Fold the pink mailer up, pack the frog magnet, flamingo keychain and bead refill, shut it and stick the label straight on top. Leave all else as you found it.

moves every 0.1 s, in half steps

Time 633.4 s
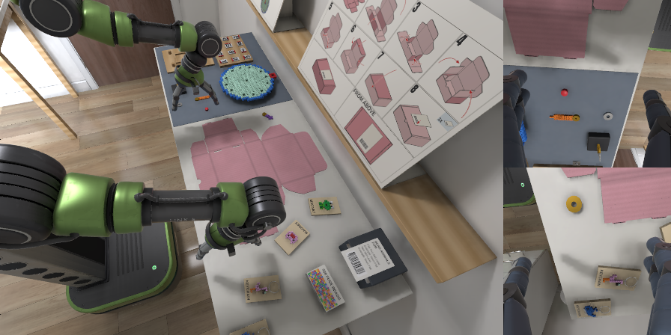C558 R493655289500600500595500530126t500425646i512574647m488574647e430568282 L457655415500600500405500470126t500575645i512426647m488426647e397567395

R497498499 L497498499
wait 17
R496500502501502497500t500501500i500499500m500499500 L497500499499498498500t500499500i500501500m500501500
R491506509505512491500t500509500i500491500m500491500 L497506493500486491500t500491500i500509500m500509500
R484512517508526485500t500512500i500488500m500488500 L493512486499474485500t500488500i500512500m500512500
R475516523511536481500t500511500i500489500m500489500 L487514477500464480500t500489500i500511500m500511500
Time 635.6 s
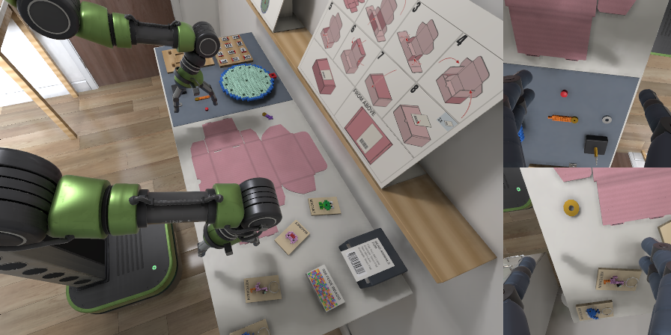C558 R492656291504600502597496524116t500433646i512566647m488566647e426570282 L457656414504600500407503463117t500568646i512434647m488434647e394569395

R472514524513540481500t500510499i500490499m500490499 L486512476500460480500t500489500i500511500m500511500
R470510525513540481500t500511500i500489500m500489500 L484508475498458481500t500489500i500511500m500511500
R468506526514540482500t500511500i500489500m500489500 L484502475497458484500t500489500i500511500m500511500
R466498527514542487500t500512500i500488500m500488500 L480496472495456485500t500489500i500511500m500511500
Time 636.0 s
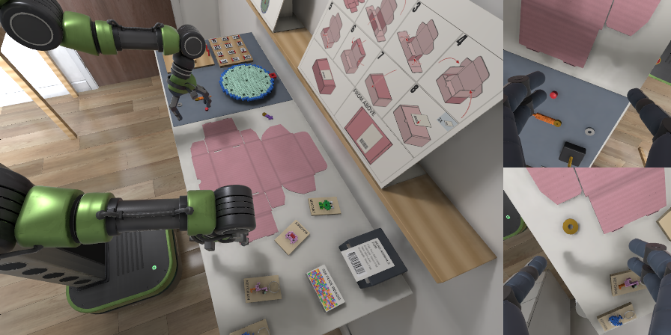C558 R488658295516598507599484499090t500446646i512553647m488553647e414575280 L455658410515599502420513442090t500554646i512447647m488447647e383574392

R462492527514544491500t500511497i500489496m500489496 L477490471494456487500t500489498i500511497m500511497
R459484526514544496500t500511493i500489492m500489492 L475484470492456488500t500489494i500511493m500511493
R455478526513544498500t500512486i500487485m500487485 L470476470489458492500t500488488i500512487m500512487
R454470524513544500500t500509494i500496499m500496499 L468470469488458494500t500490490i500508493m500508493
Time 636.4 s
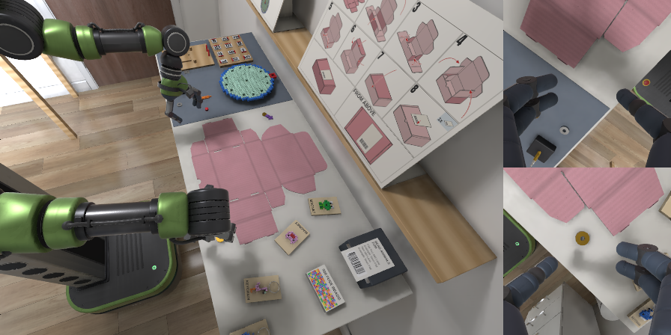C558 R482656300522597509594481472060t500460639i512537639m488537639e402578278 L451656405521598502439515422061t500540640i512462640m488462640e371578388

R452466525515544504500t500512497i500492499m500492499 L466466470487456495500t500492498i500505499m500505499
R451462523516542506500t500504494i500497494m500497494 L466464470488456497500t500499496i500502496m500502496
R451460523515542508500t500506497i500494496m500494496 L464462471486456498500t500498499i500502499m500502499
R451458523515542508500t500512494i500491496m500491496 L463458469486458498500t500488495i500509497m500509497
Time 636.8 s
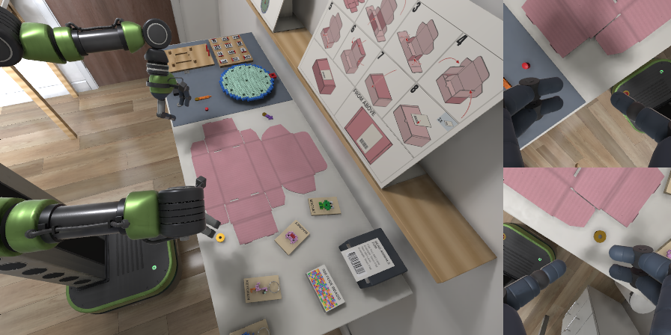C558 R473650304522597511584487447044t500469632i512530634m488530634e391580276 L445649399522597501462509408050t500534634i512467635m488467635e360579384

R451456523516542510500t500497500i500503500m500503500 L463456469484458499500t500499497i500500498m500500498
R449454522516542510500t500506494i500495494m500495494 L462454467484458499500t500494497i500504498m500504498
R449452522514542511500t500492499i500504497m500504497 L461454470482458500500t500505497i500497496m500497496
R449450522514542511500t500495499 L461454470482458500500
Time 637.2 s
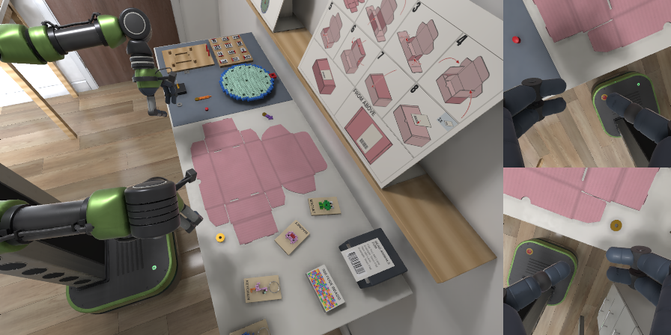C558 R465642309519597514568497427036t500474629i512527630m488527630e381580275 L439642394523597497487500401041t500528631i512471633m488471633e349580379

R450450521517542512500 L461454470483458501500i500498498m500498498
R449450519517542512500 L461452470483458501500
R449450519517542512500 L461452470483458501500
R449450519515540513500 L460452470482458500500
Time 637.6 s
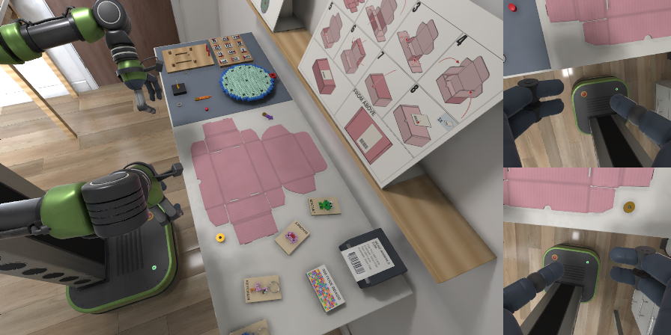C558 R456634312517597518547509412046t500468630i512531631m488531631e370578273 L433633389523597493512490401046t500532629i512469631m488469631e339578374

R454454520515536513500 L463454473484462499500
R467468514511526508500 L474468482488474499500
L487484491
R495496503503504501500 L496496495498496501500
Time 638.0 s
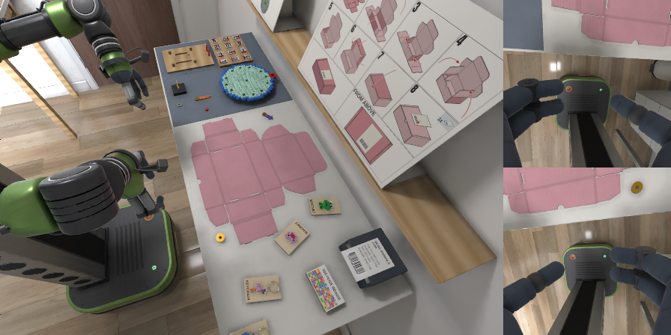C558 R450627315515596522530517406046t500468630i512531631m488531631e362577271 L428627385525596490530483406047t500532629i512469631m488469631e330577370

R500500500
hold
B501500500
B508497501
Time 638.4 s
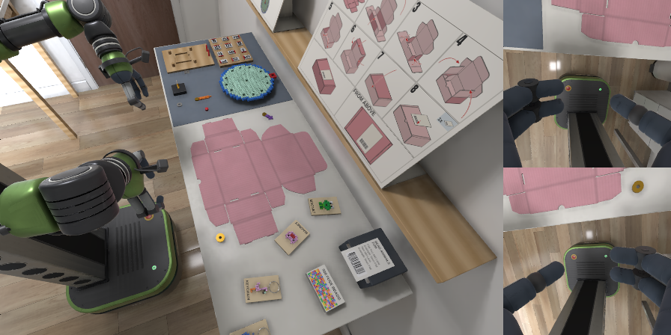C558 R450627315514596523530518406046t500468630i512531631m488531631e362577271 L428627385525596490530483406047t500532629i512469631m488469631e330576370

B521493502
B535489503
B546486504
B552483505
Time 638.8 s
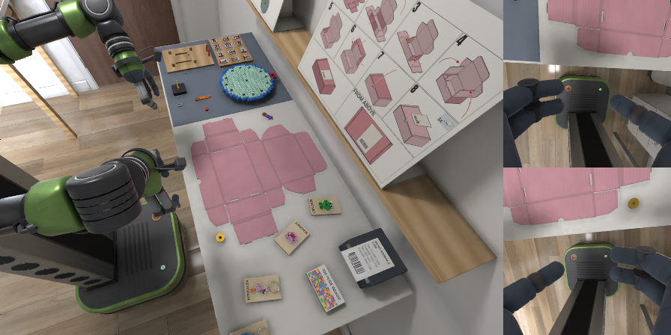C558 R462627316515596523531517406046t500468630i512531631m488531631e376577272 L439627385526596490531482406047t500532629i512469631m488469631e344577370

B553483505
B548485504
B537488503
B523492502
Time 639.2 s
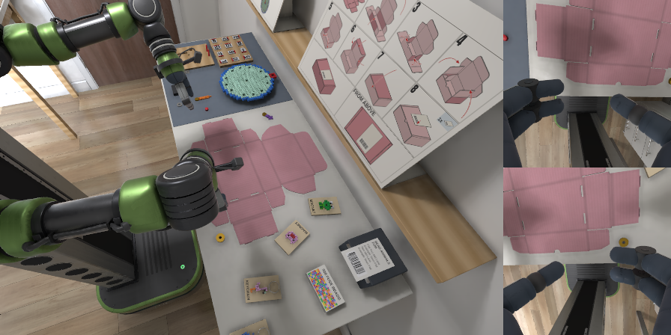C558 R486628317513596523532518407046t500468630i512531631m488531631e398577272 L463628387524597491532483407047t500532629i512469631m488469631e364576370

B509497501
hold
hold
hold
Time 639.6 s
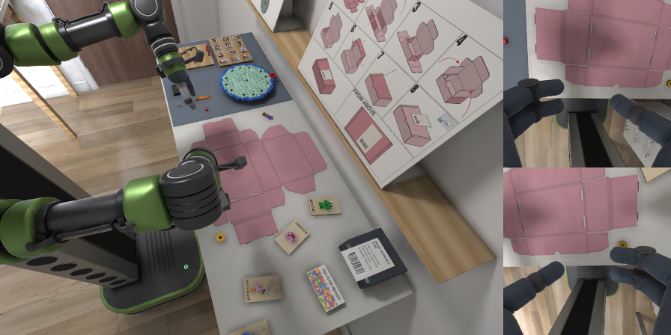C558 R486627317514596523532518407046t500468630i512531631m488531631e400576272 L462627386525596491532483407047t500532629i512469631m488469631e366576370

hold
R509502500
hold
hold
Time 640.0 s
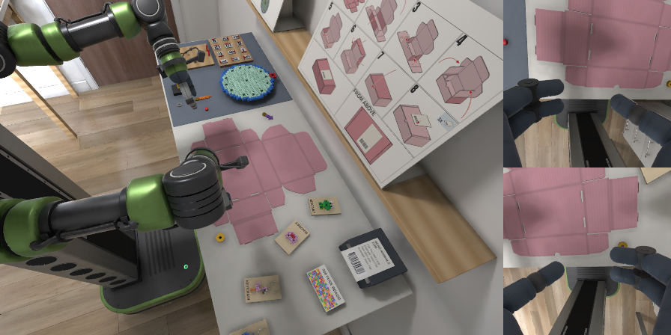C558 R488628318514596523532518407046t500468630i512531631m488531631e400577272 L464628387525596491532483407047t500532629i512469631m488469631e366577370

hold
hold
R497502499 L497502499
R500514500e500514500 L500514500e500514500
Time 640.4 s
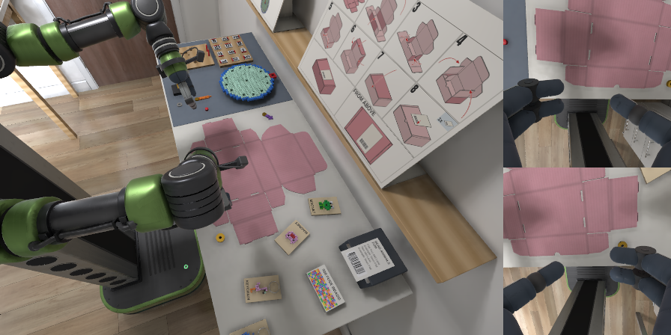C558 R487627318514596523532518407046t500468630i512531631m488531631e400577272 L463627387525596491532483407047t500532629i512469631m488469631e366576370

R500530500e500530500 L500530500e500530500
R500546500e500546500 L500546500e500546500
R500558500e500552500 L500556500e500552500
R497562499e500552500 L497562499e500552500
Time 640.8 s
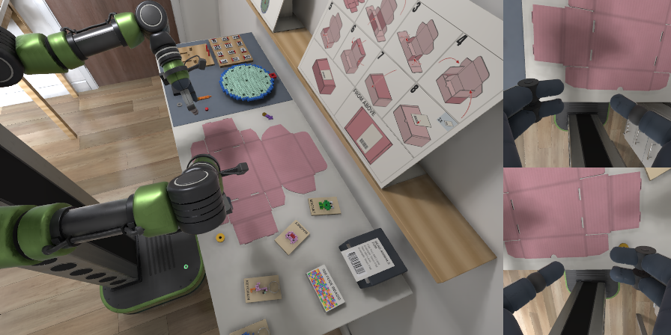C558 R487635318514596523532518407046t500468630i512531631m488531631e400583272 L463635387525596491532483407047t500532629i512469631m488469631e366583370

R497558499e500552500 L497558499e500552500
R497552499e500552500 L497552499e500552500
R500552500e500552500 L500552500e500552500
R500550500e500552500 L500552500e500552500
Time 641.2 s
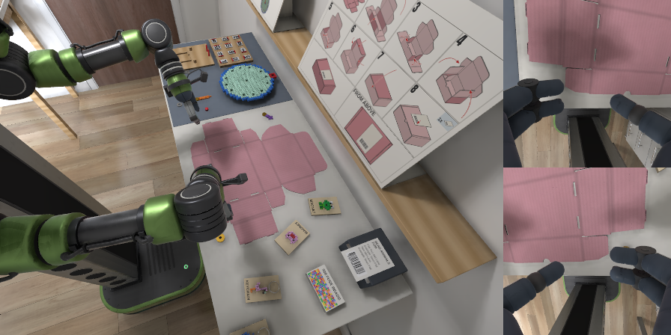C558 R487645318514596523532518407046t500468630i512531631m488531631e400592272 L463645387525596491532483407047t500532629i512469631m488469631e366592370

R500550500e500552500 L500550500e500552500
R500548500e500552500 L498548501e500552500
R497548499e500552500 L497548499e500552500
R497550499e500552500 L497550499e500552500
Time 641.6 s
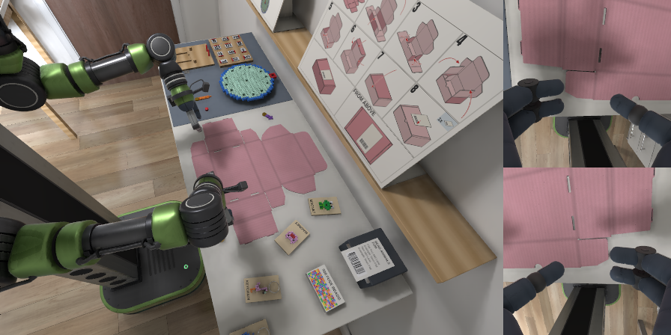C558 R487654318514596523532518407046t500468630i512531631m488531631e401601272 L463654387525596491532483407047t500532629i512469631m488469631e366601370

R497548499e500552500 L499548498e500552500
R500540500e500552500 L500540500e500552500
R500524500e500538500 L500524500e500538500
hold
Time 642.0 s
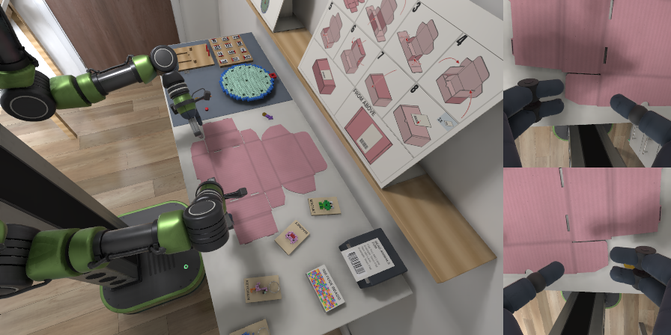C558 R487661318514596523532518407046t500468630i512531631m488531631e400610272 L463661387525596491532483407047t500532629i512469631m488469631e366610370

hold
hold
R488524508489498505500 L496524486505500511500
R480548518479498512500 L494548474508502523500
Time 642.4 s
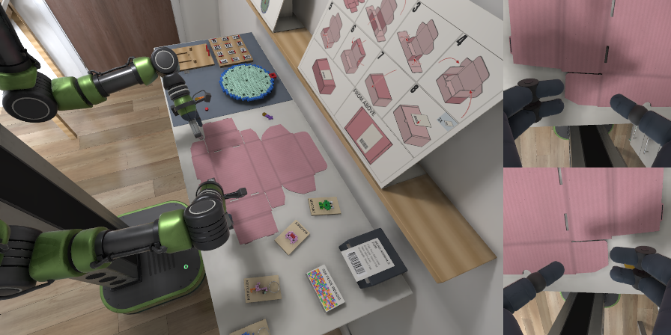C558 R486663318512597520532515407046t500468630i512531631m488531631e401611272 L463663386522597492533485407047t500532629i512469631m488469631e366610371

R471568527468498517500 L492568464514502533500
R470574530466498518500 L491574462514502535500
R476570525472498515500 L493570470512502530500
R481560516481498511500 L494560478508502521500
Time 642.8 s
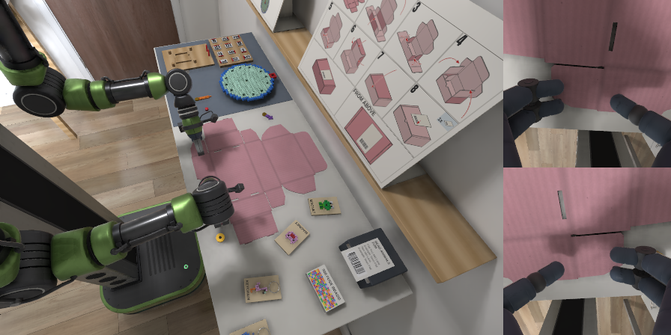C558 R482676323502600502533501405046t500468630i512531631m488531631e407612269 L461676380502600500533499406047t500532629i512469631m488469631e370612376

R490546507 L497548488
R493536503 L497536495502500504500
R498522505 L499522503
R501516506 L500516509
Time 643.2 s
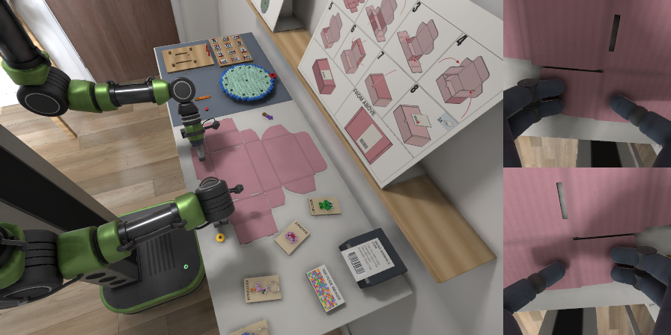C558 R481680323501600500533500406045t500469628i512532630m488532630e410612270 L461680379500600501533500405046t500532628i512469630m488469630e372612378

R503516512498500501500t500498502 L501516515t500501502
R506514517t500497502 L503514521
R507514519t500496503 L504514522t500500503m500498501
R507514519t500494504 L506514522i500498501
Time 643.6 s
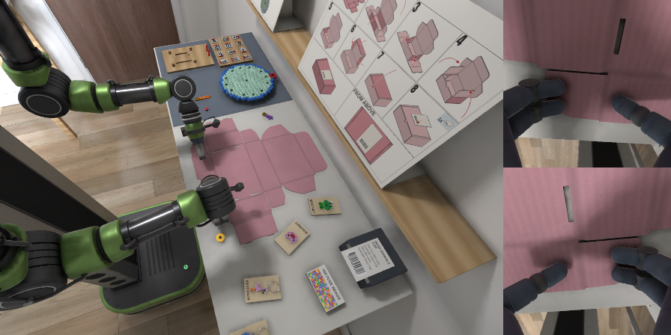C558 R481680325501600499533499406043t500472627i512532630m488532630e411612270 L462680381500600499532499405048t500534628i512470630m488470630e373612377

R504512514t500493504 L504514518
R502510510t500492504 L504510514t500498503i500498501
R503502505t500490504 L502504510t500497503m500498501
R504494503501500502500m500499501 L501496511503498501500
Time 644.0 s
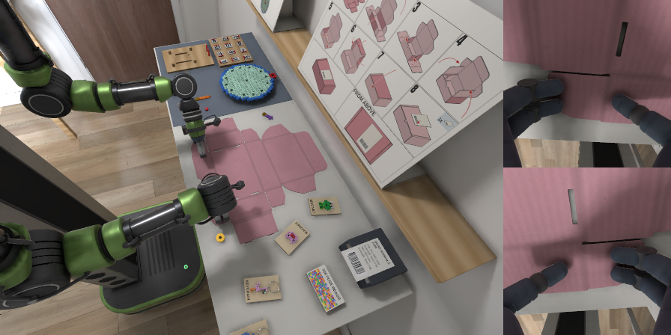C558 R482680326500600500533499406044t500470628i512531631m488531631e412613270 L462679382500600499532499405049t500534630i512468631m488468631e374612377

R506486490512500506500t500489504 L496488520492498497500t500497502m500500499
R510480475524500509500t500491503 L490482531479498492500i500500499m500501499
R513474463532500511500t500499501 L487476537468500489500t500499499
R513474461534500511500t500505499 L486474535467500487500t500500498
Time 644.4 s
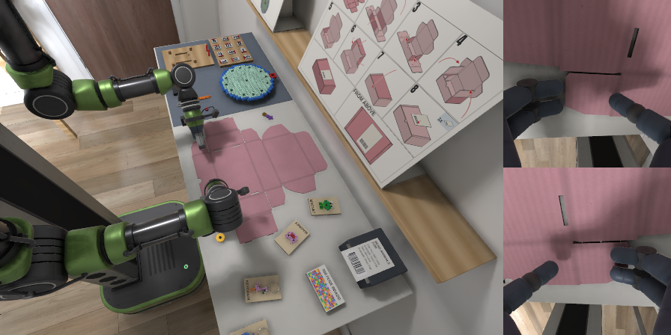C558 R484676323495599513533514407052t500462632i512531631m488531631e411613272 L461676387505599486533485407046t500531631i512468630m488468630e375612375

R509482472523500507500t500506498m500501500 L491482524478500491500t500501498
R504492485512500503500 L494490512
hold
Rt500501499
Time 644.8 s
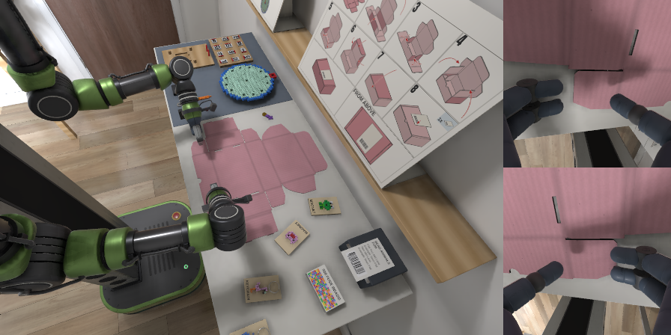C558 R484675320493597521532523408047t500467630i512531631m488532631e411613274 L460674389508598479532478408047t500532630i512468630m488468630e376613374

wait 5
L497500499
hold
hold
R497506495492500497500 L496504491
R498514490481500493500 L495510485
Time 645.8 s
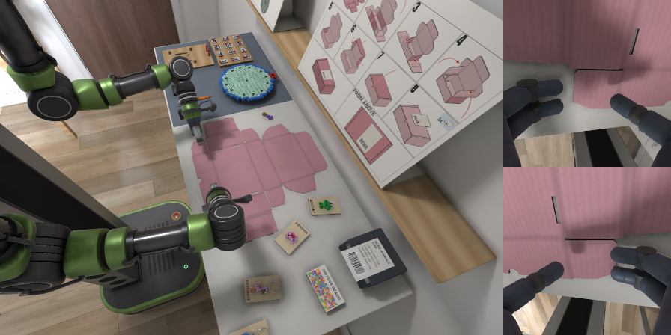C558 R484675320493598520532521408047t500467629i512531631m488532631e411613273 L460675389508598479532478408047t500532630i512468630m488468630e376612374

R496520486476500491500 L494516483
R497522488479502492500 L496518486
R497524493 L498520490
R497526499 L499522494
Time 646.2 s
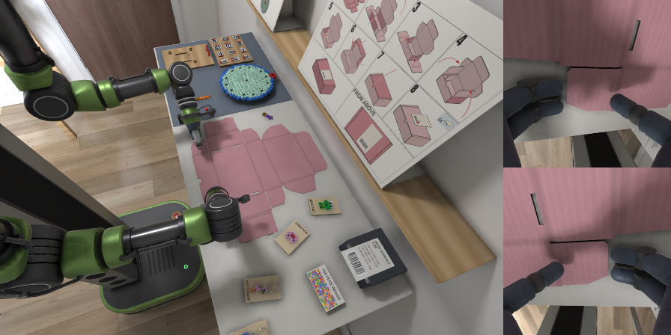C558 R484679318497600508532509406047t500467629i512531631m488532631e410612272 L459678386507598479532478408047t500532630i512468630m488468630e375612374

R496518502 L500516496500502500500
hold
Li500500501m500500501
hold
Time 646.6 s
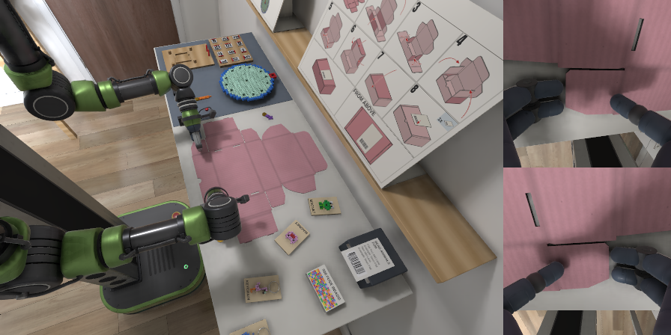C558 R484680318498600507532507406047t500468629i512531630m488532630e410612272 L459679386507598480532479408047t500532630i512468629m488469629e375612374

Rm500499501 Li500500502m500499502
hold
R496506506i500500501m500498501 L502504495
R496502511 L504502489i500500502m500499502
R496502511505498502500t500500501 L506500488
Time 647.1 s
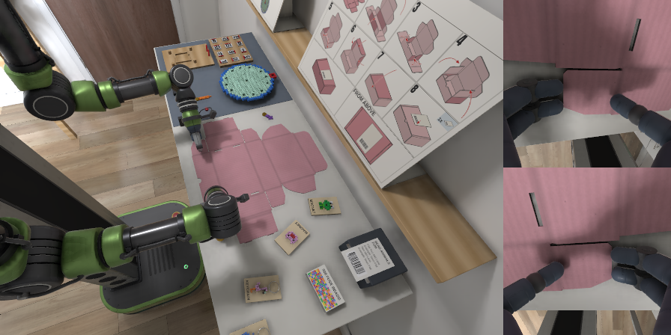C558 R484680319498600507532507406047t500467629i512532630m488532630e410612272 L460679385507598480532479408047t500532630i512468630m488468630e375612374

R497500508508500503500m500498501 L504500489497500499500m500500502
R496492506513500505500m500498501 L501496493495500498500
R498486505517500508500 L502488495493500499500i500502501
R497476504521500508500 L501478493492500497500
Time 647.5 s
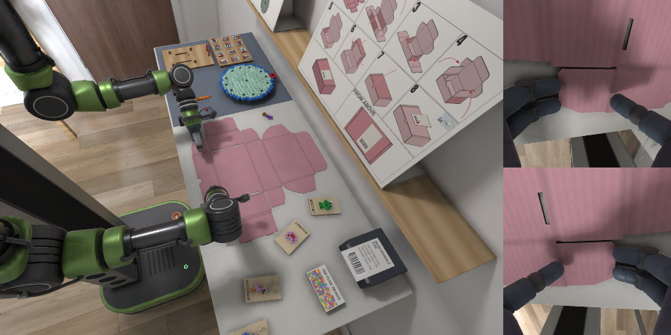C558 R484678320495599514532515406049t500468630i512534632m488534632e410612272 L460678384507597478532477408050t500532630i512465632m488465632e375612374

R496466506523500507500m500496499 L503470492489500496500i500504500m500504500
R494456510526500508500i500496499m500495499 L501462488489500496500i500506499m500505499
R492452515524500509500t500500499i500495498m500493498 L503458483487500495500i500507498m500506498
R489452523524500509500i500494498m500492498 L506454475484500494500i500508497m500508497
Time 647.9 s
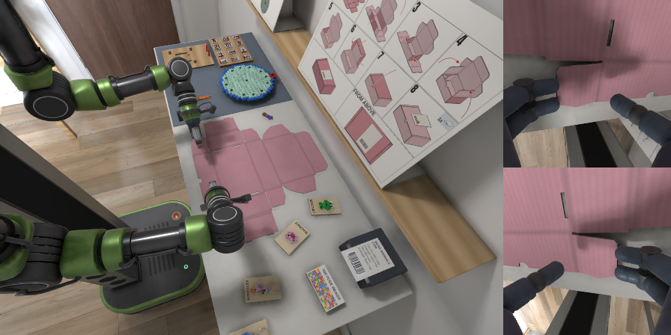C558 R483671321491596527531528409051t500468630i512536632m488536632e410612274 L461671383510596472531471410052t500532630i512464633m488464632e375612374

R486456531521498508500i500492498m500491498 L509456467484500494500i500509497
R483462539519498507500i500492498m500490498 L512460459482500495500i500510497m500509497
R481470544517500508500i500493499 L514470454482500495500m500508499
R481488544516500506500i500495500m500494500 L514486454482500495500
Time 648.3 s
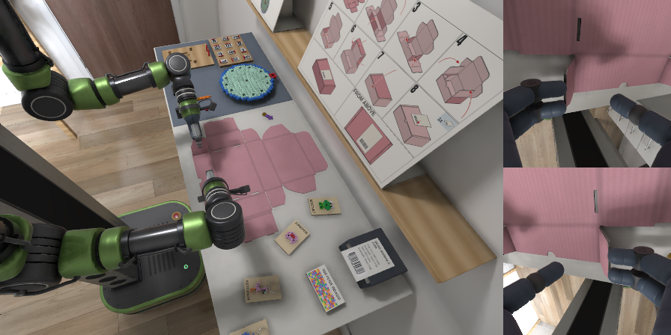C558 R481664328488592536530538413043t500468629i512527629m488527629e410612273 L463664376513592464530462413043t500532630i512473628m488473628e374612374

R482502542516500506500i500499501 L513502456484500494500i500502501
R484516541517502503500i500502502m500500502 L512514459485498492500i500499502m500499502
R483524539520504500500i500505503m500503503 L512524459485496487500i500496503m500496503
R485532538522506496500i500508504m500507504 L511532462486494484500i500493504m500493504
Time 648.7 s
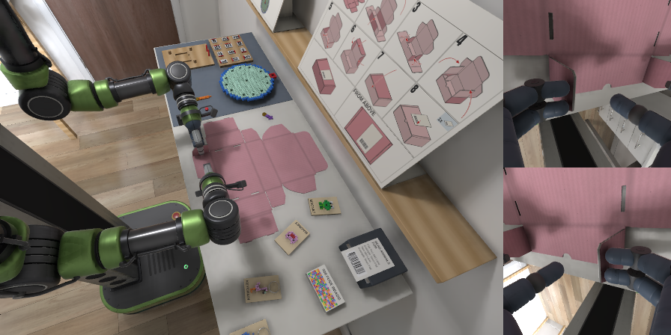C558 R478666335487588545529547416042t500468629i512527630m488526630e409612272 L466666369518588456529453417042t500532630i512474630m488473630e373612374

R486528535523508493500m500506503 L512528464486494480500i500494502m500494503
R488526530521508492500m500505502 L508526470491492480500m500495502
R488526526518510491500m500505501 L508526474492490479500i500497500
R490526520515508491500i500501500 L505528478494490483500m500497501
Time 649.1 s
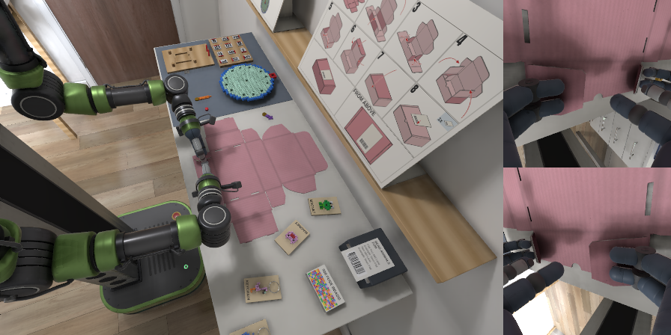C558 R477671341494583556527555421046t500468629i512531631m488531631e406612271 L468670364530583453527445421047t500532630i512469631m488469631e370611373

R492526517511508490500 L503528483496492486500
L502518490m500498500
L502508495
R498504501
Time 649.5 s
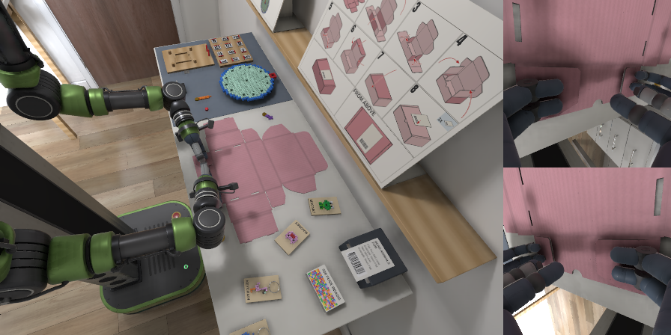C558 R476673342498581558527557422047t500468629i512531631m488533631e404611270 L468673362535581453527443422048t500532630i512468631m488467631e368611373

hold
Lm500501500
R498502501502500499500t500504500i500496500m500496500 L500502500502500499500t500496500i500504500m500504500
R498492496493504490500i500495500m500495500 L499492503512496497500t500495500m500506500
R498480490484508481500t500505500i500495500 L499480507523492493500t500495500i500505500
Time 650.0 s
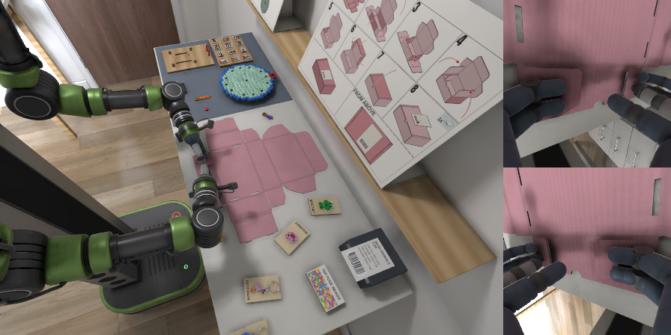C558 R476673342501583556528554420041t500471629i512528631m488529631e403611270 L468673363536583457527446420041t500529630i512471631m488471631e367611373

R503468483476510472500t500505500i500495500m500495500 L495468518534490493500t500495500i500505500m500505500
R508466474472510469500t500505500i500495500m500495500 L492466526541490494500t500495500i500505500m500505500
R514472469471510467500t500505500i500495500m500495500 L492472535545492492500t500495500i500505500m500505500
R517480465471508467500t500505500i500495500m500495500 L491480537543492493500t500495500i500505500m500505500
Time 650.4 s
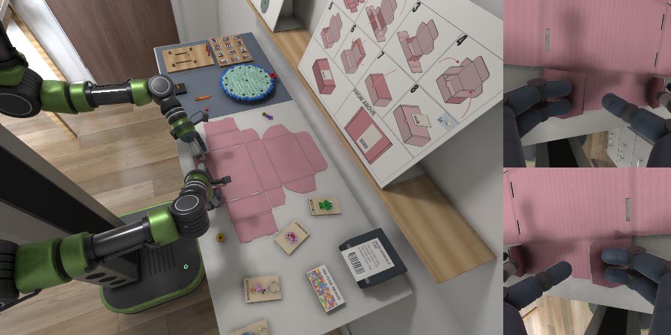C558 R478668337520589541531534411030t500476629i512522631m488524631e396609264 L467668368541589480530466411030t500523630i512477631m488476631e358608372

R518494463476502472500t500504500i500495500m500495500 L492494539537498494500t500495500i500505500m500505500
R516508464480496476500t500504500i500495500m500495500 L491508537531502494500t500495500i500505500m500505500
R516516464484492481500t500504500i500495500m500495500 L491516537526508494500t500495500i500505500m500505500
R513518467485494483500t500504500i500495500m500495500 L489518534523508493500t500495500i500505500m500505500
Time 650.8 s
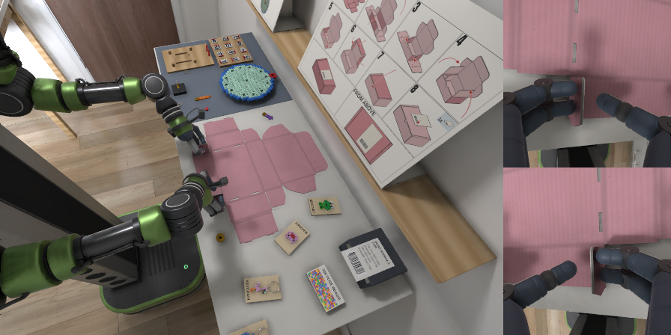C558 R482669330532589531536519409019t500481629i512517631m488518631e393607262 L466669375544589496528482406018t500517630i512482631m488482631e355607372

R509514476483500479500t500504500i500495500m500495500 L491514524525502493500t500495500i500505500m500505500
R503508488484506475500t500504501i500495500m500495500 L494508512527494492500t500495500i500505500m500505500
R500502496484510475500t500504501i500495500m500495500 L497502504529490491500t500495500i500505500m500505500
R500498500486510476500t500505500i500495500m500495500 L498498501526488490500t500495500i500505500m500505500
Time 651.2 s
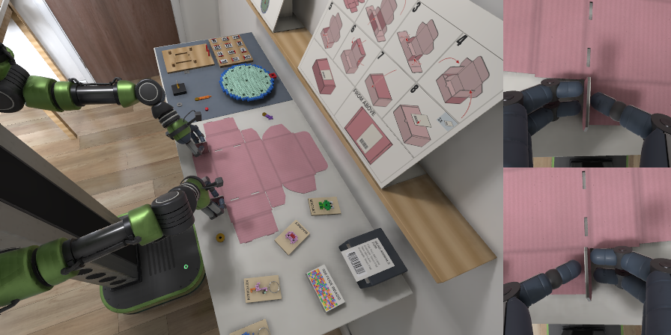C558 R483670328545587521535504406009t500486630i512511631m488513631e391606258 L465670378549587511530496405006t500511630i512488631m488488631e350605374

R498498501491508482500t500505500i500495500m500495500 L500498500518492491500t500495500i500505500m500505500
Rt500505500i500495500m500495500 L499500498510496493500t500495500i500505500m500505500
R500500500500502496500t500505500i500495500m500495500 L500500500t500496500i500503500m500505500
Rt500500499i500500499m500495500 Lt500499499i500501499m500501499
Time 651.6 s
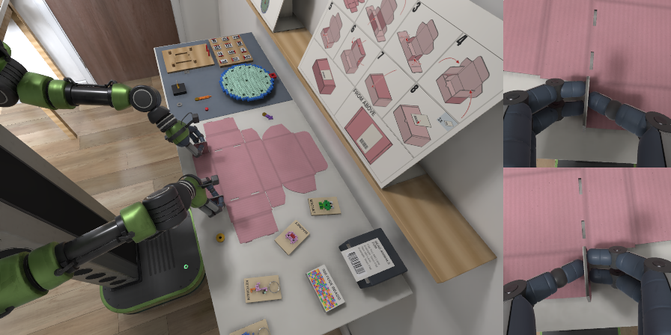C558 R483670328551584517532500405000t500491630i512507632m488508631e391605254 L465670378551584518532501405000t500508631i512491632m488492631e347604377

Rt500505496i500496497m500497498 Lt500494495i500505496m500504497
R500502500499500503500t500510492i500492494m500494495 L502500499498500501500t500489491i500509494m500508495
R500502500495500513500t500515489i500489493m500491493 L502502499493500514500t500486489i500512493m500511494
R501504502491500528500t500513491 L502502499489500527500m500510494
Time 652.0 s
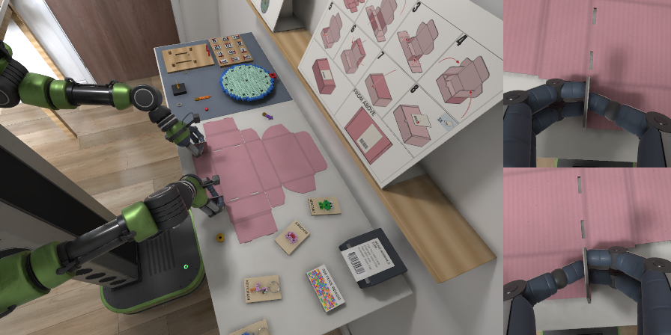C558 R483670328548586516532500405000t500492628i512507630m488507630e391605254 L465670378548586516532500405000t500507628i512492630m488492630e348604377

R506502504487500539500 L508502503486500540500t500487491
R512502506485500543500 L512502506485500543500
R516502506484500545500 L516502506486500544500
R519504507484500545500i500489495 L519504507486500544500
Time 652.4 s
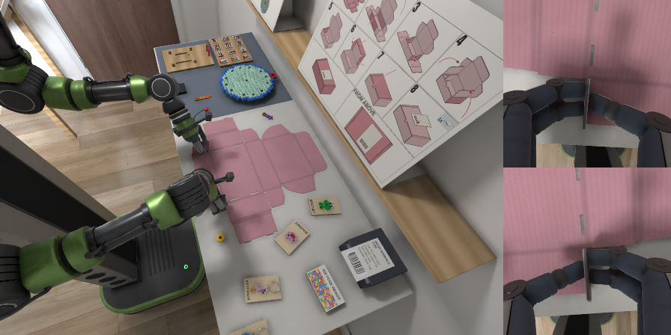C558 R484670328526596509532500405000t500492628i512507629m488507630e400609262 L467670378526596509533500405000t500506628i512492629m488492630e360609377

R521504508484500545500 L521506508484500545500
R524506509486498544500 L524506509484500545500
R527506510486498544500 L527508510486500544500
R528508509487500542500 L528510509487500542500
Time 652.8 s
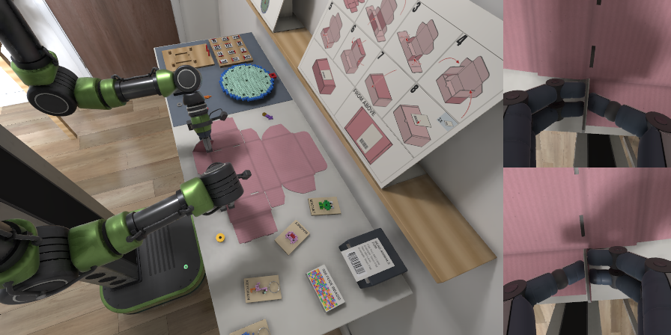C558 R487670329500600500533500405000t500493627i512507630m488507629e415613272 L470669379500600500533500406000t500506627i512492630m488492630e377613379

R531510510486500540500 L529512510486500540500
R532512511487500539500 L531514510485500538500t500489493m500511494
R533516513488500536500t500511494m500490495 L532518511486500535500
R533520513489500534500 L533522509488502535500
